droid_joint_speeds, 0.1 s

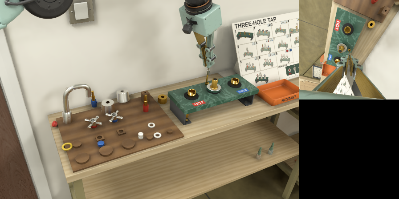R joints -12 76 26 0 58 0, 1228 263 182, 34 7 -94, -22 98 0, 5. Torso joints 212. Camera 588 -576 720, 35 74 -57, 91 -42 1

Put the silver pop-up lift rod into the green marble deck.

[0.00, 0.06, -0.09, 0.00, 0.04, 0.00, 1.00, 0.000]
